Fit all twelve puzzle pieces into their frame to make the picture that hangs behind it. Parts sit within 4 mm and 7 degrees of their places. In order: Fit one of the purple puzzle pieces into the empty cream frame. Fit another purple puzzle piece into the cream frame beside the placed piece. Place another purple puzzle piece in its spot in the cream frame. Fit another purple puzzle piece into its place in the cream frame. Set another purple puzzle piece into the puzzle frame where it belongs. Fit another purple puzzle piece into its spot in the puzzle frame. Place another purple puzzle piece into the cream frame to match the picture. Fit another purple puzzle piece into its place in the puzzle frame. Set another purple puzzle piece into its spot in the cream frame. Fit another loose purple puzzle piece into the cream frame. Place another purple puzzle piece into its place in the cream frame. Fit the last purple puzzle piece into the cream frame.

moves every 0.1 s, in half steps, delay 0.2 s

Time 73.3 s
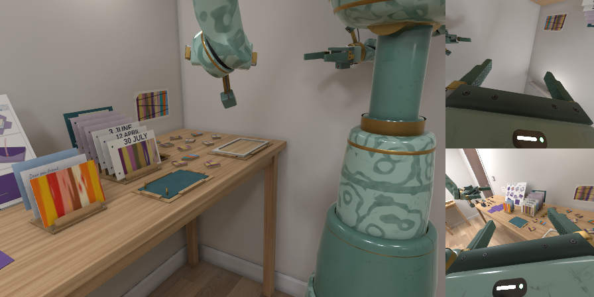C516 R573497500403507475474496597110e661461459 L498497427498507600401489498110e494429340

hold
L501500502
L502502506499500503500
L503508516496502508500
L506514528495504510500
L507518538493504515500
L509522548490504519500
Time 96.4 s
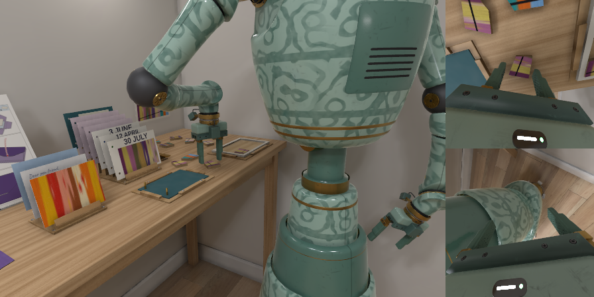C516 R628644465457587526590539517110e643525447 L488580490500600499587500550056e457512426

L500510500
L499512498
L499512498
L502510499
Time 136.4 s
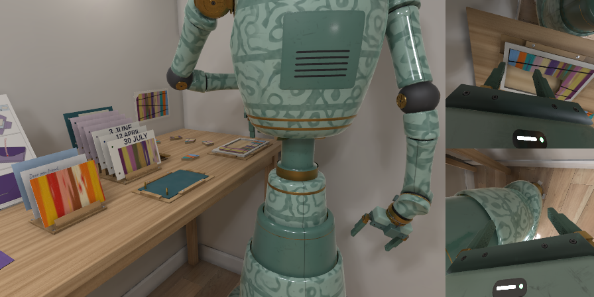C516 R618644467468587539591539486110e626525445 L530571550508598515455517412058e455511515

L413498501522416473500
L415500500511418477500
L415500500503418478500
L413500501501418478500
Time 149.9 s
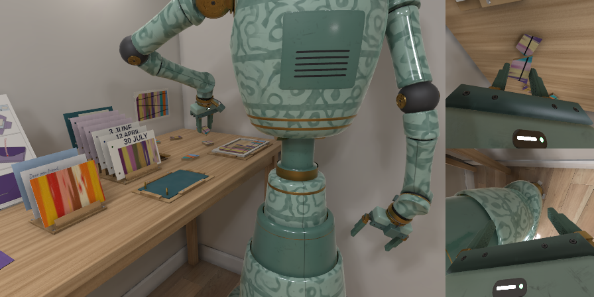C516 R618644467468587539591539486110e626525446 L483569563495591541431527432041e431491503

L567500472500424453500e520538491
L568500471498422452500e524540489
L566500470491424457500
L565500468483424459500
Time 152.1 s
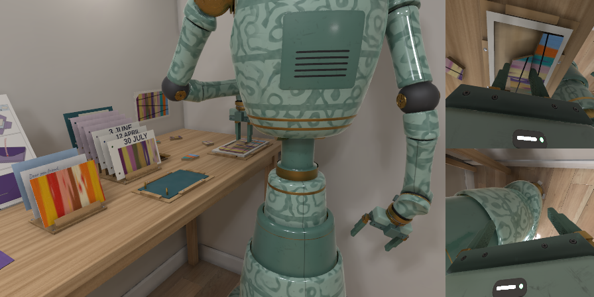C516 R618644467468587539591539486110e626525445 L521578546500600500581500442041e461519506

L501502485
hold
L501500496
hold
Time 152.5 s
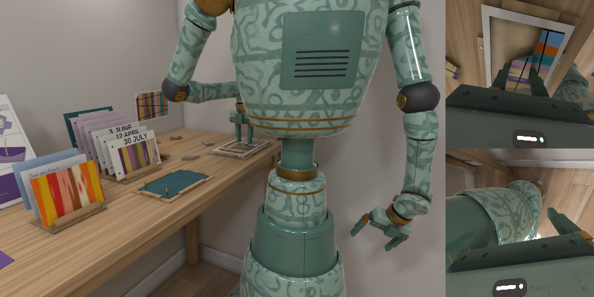C516 R618644467468587539591539486110e626525445 L521579545500600501581500442041e460519504

hold
L501500496500500500510
L501500496500500500509
L499500498
hold
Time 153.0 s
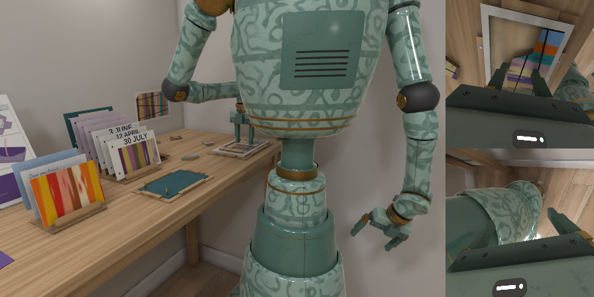C516 R618644467468587539591539486110e626525445 L521579544500600501581500442050e460519504

L500490500
L500470500502500499500
L490462495509500497507
L473466484523500492500
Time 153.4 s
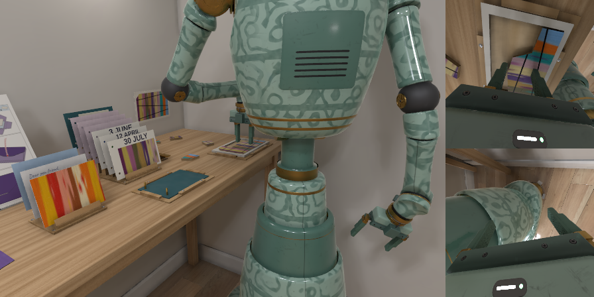C516 R618644467468587538591539486110e626525445 L521576544500600501581501442050e460519504

L447478466533498491500
L418486448538496495500
L401492437536496500500
L393496432527496510500
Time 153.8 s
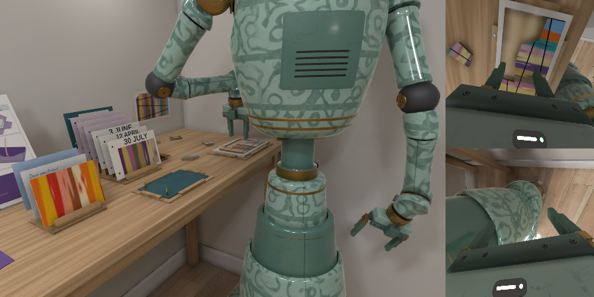C516 R618644467468587538591539486110e626525445 L513571539505598519582507444057e449515496

L393500432507496514500
L391506431487496517500e440412481
L394516434471496513500
L400524438461496503500
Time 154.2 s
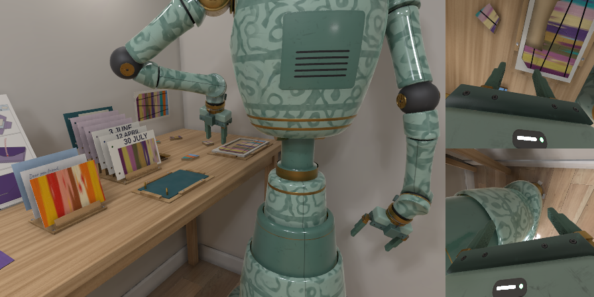C516 R618644467468587539591539486110e626525446 L487571523496595530583520447057e427493479

L421528452460496495500
L451524471469498490500
L478516487480498490500
L492506496
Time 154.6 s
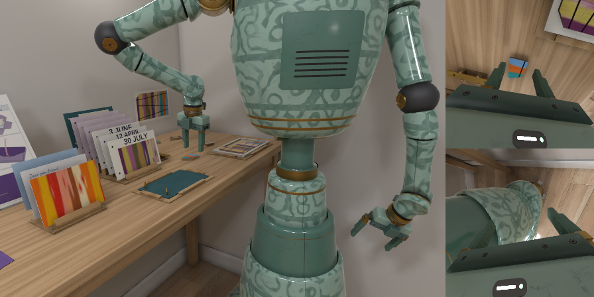C516 R618644467468587539591539486110e626525446 L471576513496600507584507446057e421481480

L500502500497500499500
L499500498
hold
hold
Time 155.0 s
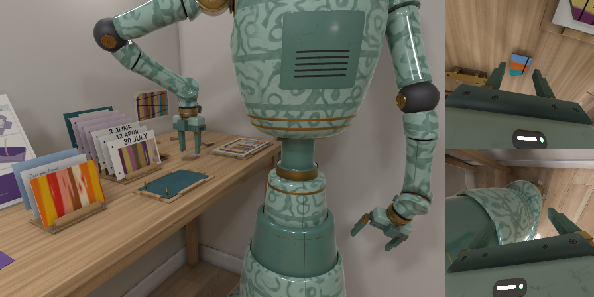C516 R618644467468587539591539486110e626525446 L469577512500600500584500446057e420479481

hold
L501510502500502500494
L501520502500504500500
L501522502
L500518500
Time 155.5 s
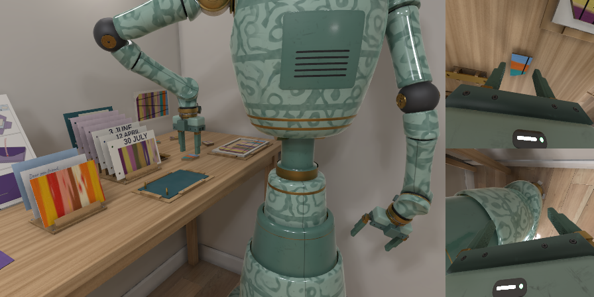C516 R618644467468587539591539486110e626525446 L469578512500600500584500445056e421479481

L500510500
L500504500500500500485
hold
hold
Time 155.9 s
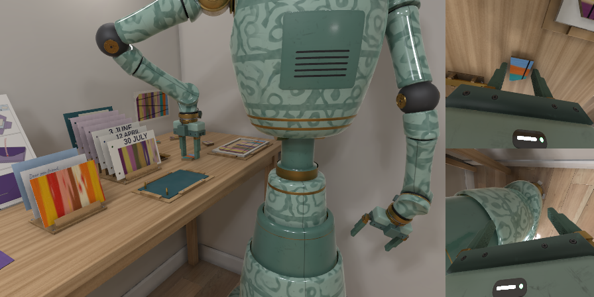C516 R618644467468587539591539486110e626525446 L469582512500600500583500444040e422482480

hold
L500496500500500500495
L500474500
L503452501502500499500
L509448507508500506500
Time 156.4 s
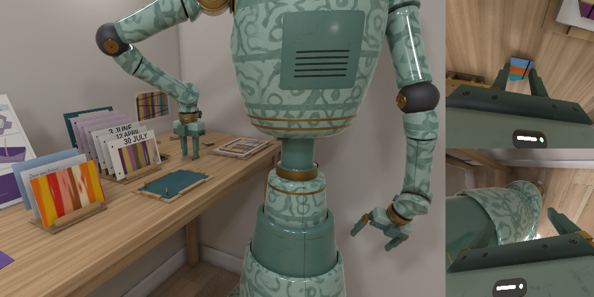C516 R618644467468587539591539486110e626525446 L469580512500600500583500444040e421481481

L522456515517500511500
L549466536529502511500
L574476559541502507500
L592488574544500497500
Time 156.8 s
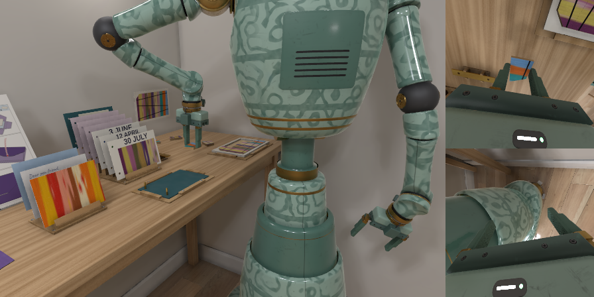C516 R618644467468587539591539486110e626525446 L475570516494599513582512445040e421481480

L603494580538502489500
L609498585526504482500
L610500584509504482500
L609506585486502486500e582580575
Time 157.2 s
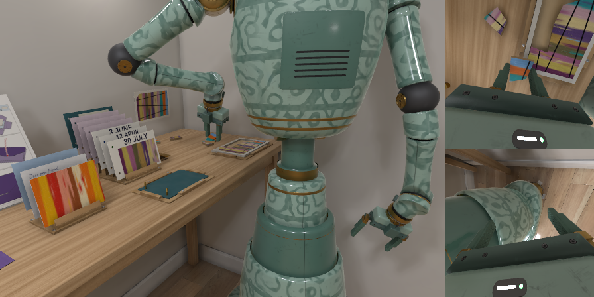C516 R618644467468587539591539486110e626525446 L496569532500593538583521448040e432500482

L606510583470502494500e599572601
L600518577462504501500e616558612
L587524565460502506500
L560522543465500508500
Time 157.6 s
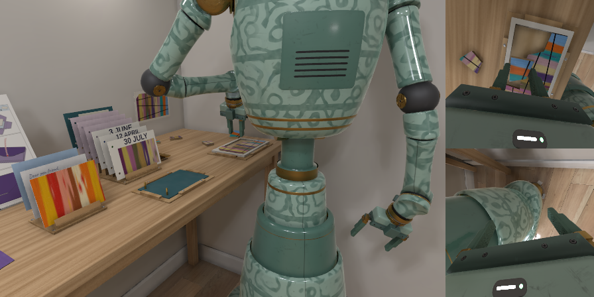C516 R618644467468587538591539486110e626525445 L518571550506598521583507444040e453516501

L534518524473500507500
L513510508485500505500
hold
hold
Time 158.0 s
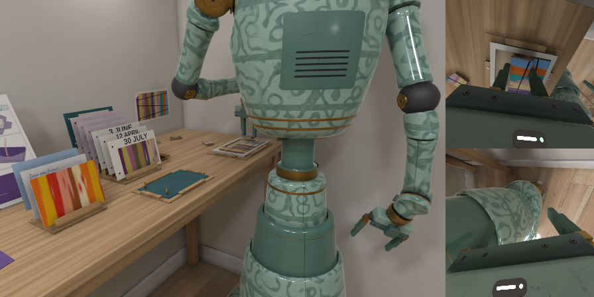C516 R618644467468587538591539486110e626525445 L527575557500600500582500443040e469518514

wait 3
L500500500
hold
hold
L500510500
L500520500
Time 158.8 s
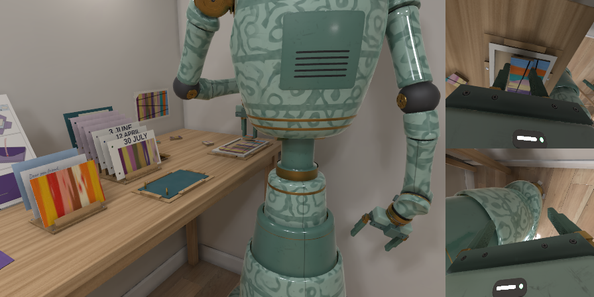C516 R618644467468587539591539486110e626525445 L527575556500600500582500443040e469519514

L499516498
hold
L499504498
L499506498
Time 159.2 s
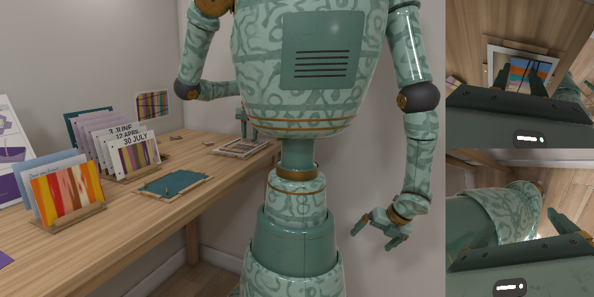C516 R618644467468587538591539486110e626525445 L527578556500600500582500443040e469519513

L503504497
L507500495
hold
L501500497
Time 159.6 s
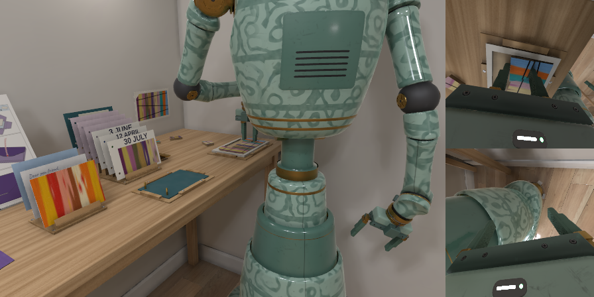C516 R618644467468587538591539486110e626525445 L528579556500600500583500444040e470519513

hold
hold
L500500500500500500510
L500498500500500500509
hold
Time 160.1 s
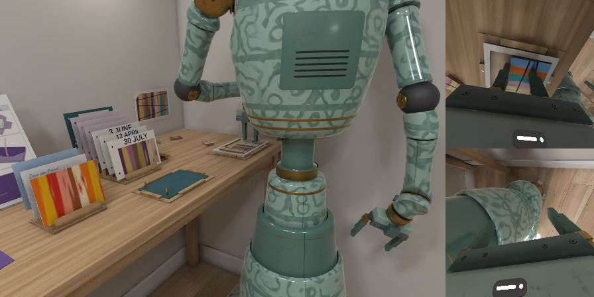C516 R618644467468587538591539486110e626525445 L528579556500600500582500443040e470520513

L500500500
L500496500
L500480500502500499500
L496464501504502499506
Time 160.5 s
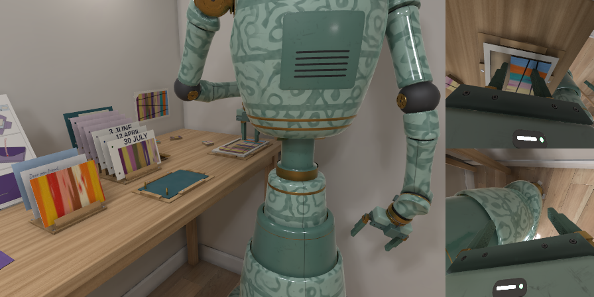C516 R618644467468587539591539486110e626525445 L528579556500600500582500443049e469520513

L479464507513504495500
L457472515523508494500
L426482526534514494500
L401490537540518500500
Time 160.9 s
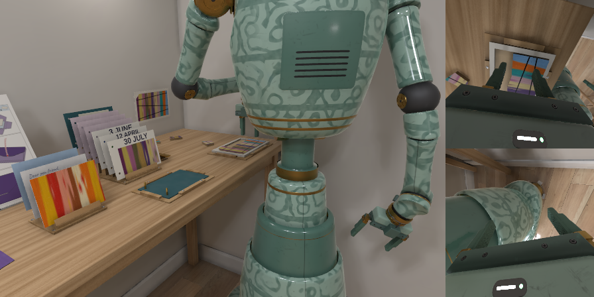C516 R618644467468587538591539486110e626525445 L525573557503600507581502442055e462517510

L384496543541520509500
L378498545538522516500
L378500545524520521500
L378500545511518524500
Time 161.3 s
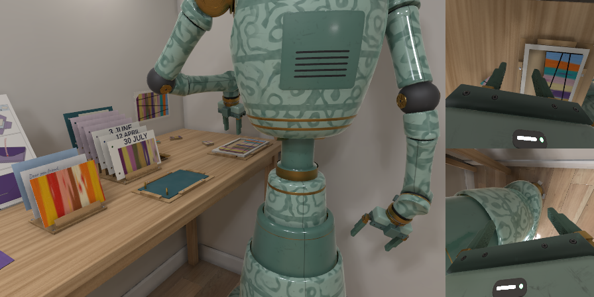C516 R618644467468587539591539486110e626525445 L503571565503594535572522434055e443508500

L378500545498518524500
L378500545486520520500
L376504546471520514500
L378508545462520507500
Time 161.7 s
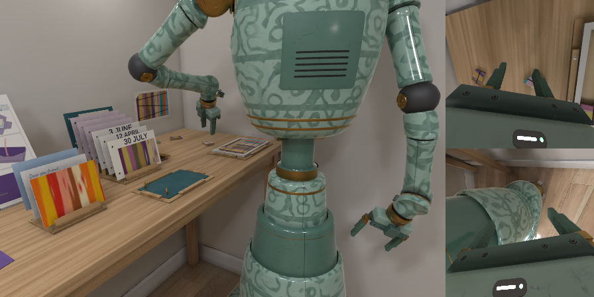C516 R618644467468587539591539486110e626525445 L480571574494591541559537428055e436500500

L390516543460520500500
L405522536459520493500
L432522524467514491500
L464520513478508491500
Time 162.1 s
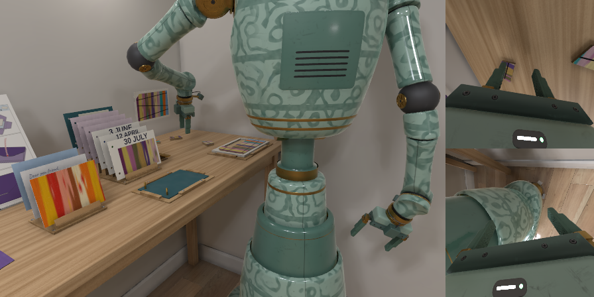C516 R618644467468587539591539486110e626525445 L451574585494599515543516411055e437494513

L486512503488504496500
hold
hold
hold
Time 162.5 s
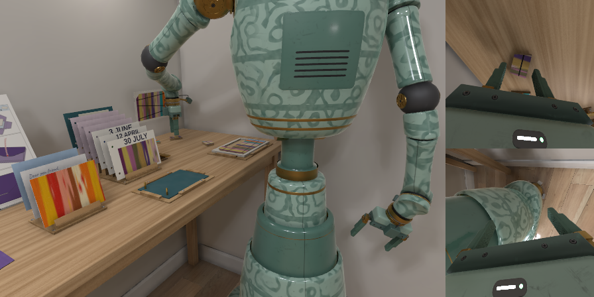C516 R618644467468587538591539486110e626525445 L444577587501600501539500408055e443495520

hold
L500510500500500500495
L501520497
L502522499
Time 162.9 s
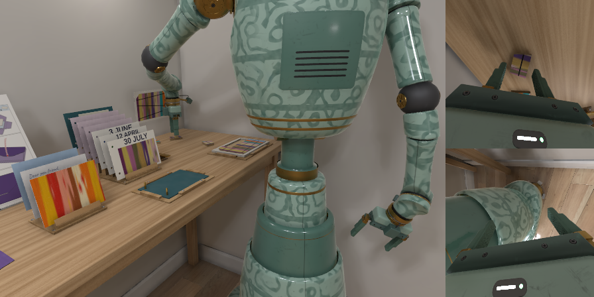C516 R618644467468587538591539486110e626525445 L444577587500600501539501408055e443495520

L502518499
L500510500
L500504500500500500484
hold
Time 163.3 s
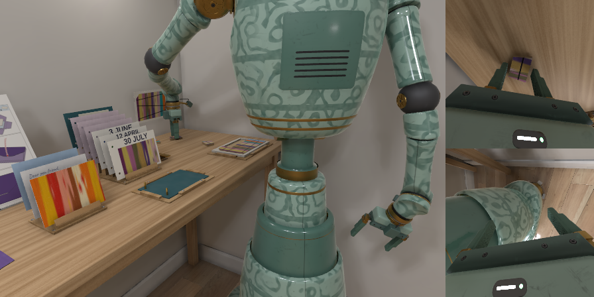C516 R618644467468587538591539486110e626525445 L444582587501600501539500408050e445497520

hold
hold
L500496500500500500494
L500474500
L502450499501500502500
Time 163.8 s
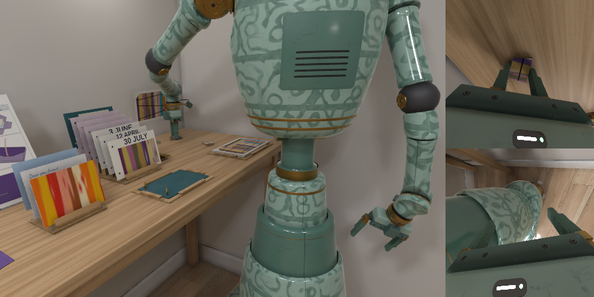C516 R618644467468587538591539486110e626525445 L444582587501600500539500408038e445497521

L506446494508496506500
L518458485517494507500
L542470468529488509500
L567478451538480510500
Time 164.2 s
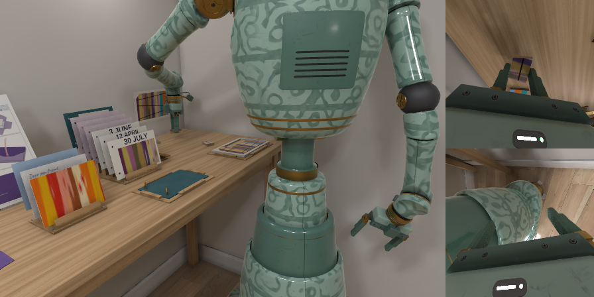C516 R618644467468587538591539486110e626525445 L446572586497600507541508409038e437493514

L585488436540476505500
L594494431540474499500
L598498429533474491500
L599500431522476484500
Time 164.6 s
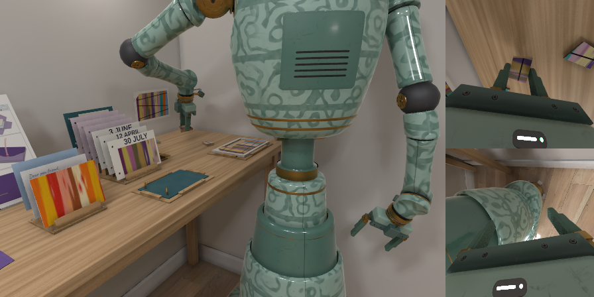C516 R618644467468587539591539486110e626525445 L463569573488593534554534423038e429491500

L598500429505476479500
L596500430491474475500
L594504431477474476500
L592510431465474479500
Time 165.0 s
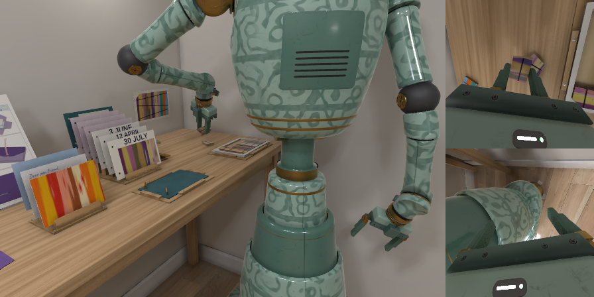C516 R618644467468587539591539486110e626525445 L484568558495592538572530438038e432498494

L585520436460474484500
L576526445461478493500
L554526462466484499500
L531522479475492500500
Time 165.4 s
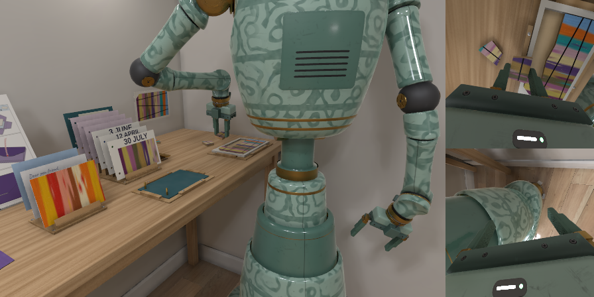C516 R618644467468587538591539486110e626525445 L502572544501599512585506448038e442508497

L512512492487496500500
hold
L499500498
hold
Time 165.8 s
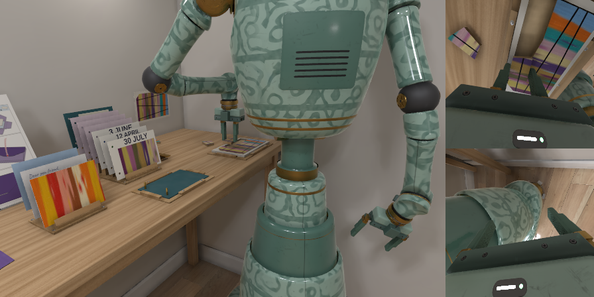C516 R618644467468587538591539486110e626525445 L506575541500600500587500451038e446511500

L500500500
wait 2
L500510500500502500500
L499520498
L501516496
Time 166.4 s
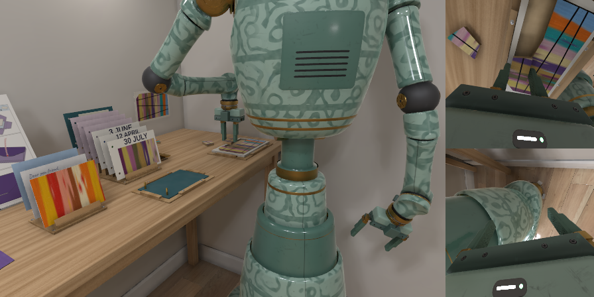C516 R618644467468587539591539486110e626525445 L506576541500600501587500451038e447512500

L502506495
L503504497
L501504497
L499504496
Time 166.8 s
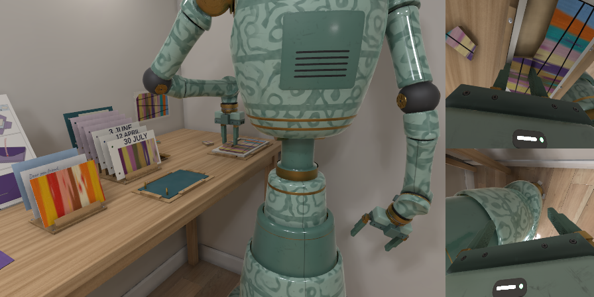C516 R618644467468587539591539486110e626525445 L506579540500600501587500451038e447512500

L498502494
hold
hold
hold
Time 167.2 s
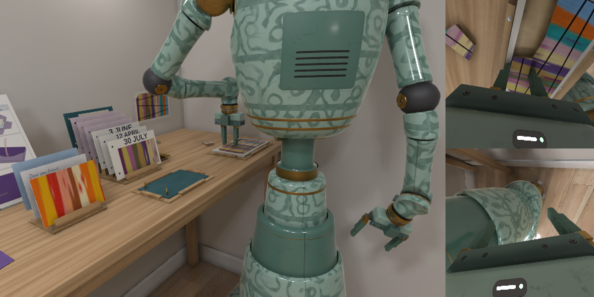C516 R618644467468587539591539486110e626525445 L506579540500600501587500451038e447512499

L499498498498500501510
L499498498500500500509
L500500500500500500500
L500500500
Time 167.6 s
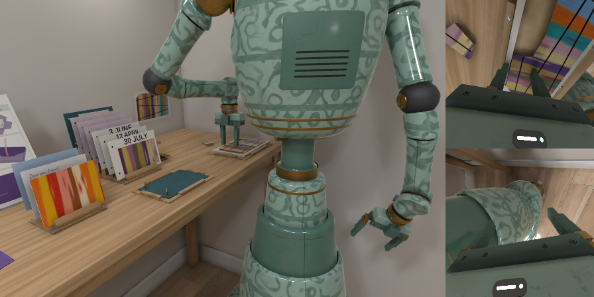C516 R618644467468587538591539486110e626525445 L506579540500600500587500451047e447512499

L500492500
L500478500502500499500
L494474506510494499508
L486478514521484495500
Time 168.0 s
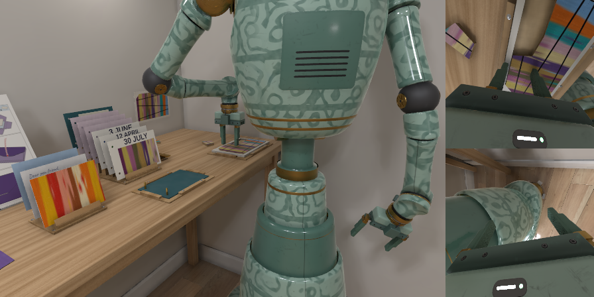C516 R618644467468587538591539486110e626525445 L506577540500600501587500451047e446512499

L473486525530466494500
L456494539531450493500
L445498549525438491500
L439500556509432490500
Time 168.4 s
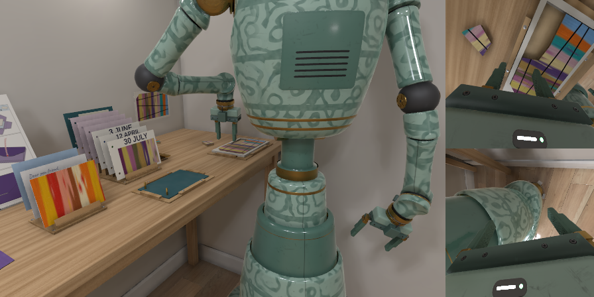C516 R618644467468587539591539486110e626525445 L500574545501598520596504473055e441509493

L440504553492432490500
L445510549475438490500
L458514538469452492500
L475512524471470495500
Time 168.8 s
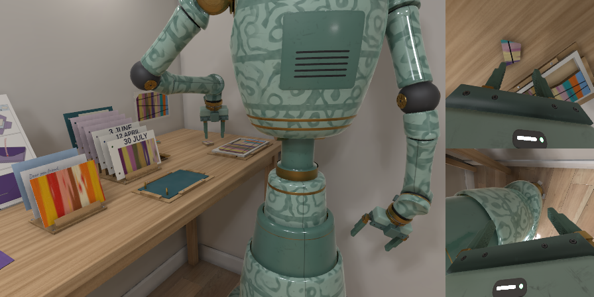C516 R618644467468587539591539486110e626525445 L488575556499599516598498522055e440508494

L489508510480486497500
hold
hold
L500500500
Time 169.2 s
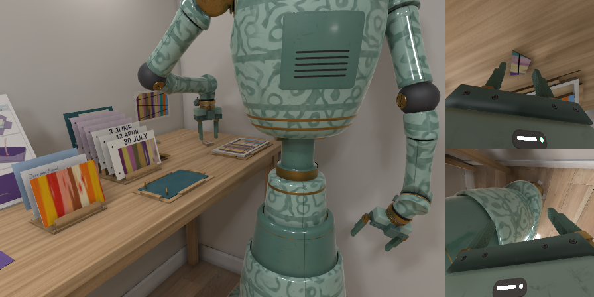C516 R618644467468587538591539486110e626525445 L484577560501600500593499537055e443509500

hold
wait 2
L500510500500500500495
L501520502
L501522502
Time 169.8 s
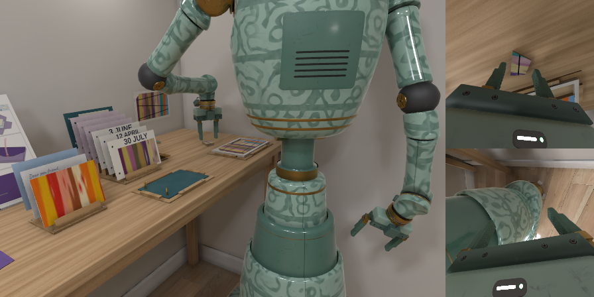C516 R618644467468587539591539486110e626525445 L484577560500600501593499536052e444509500

L500518500
L499512498
L502504499500500500484
hold
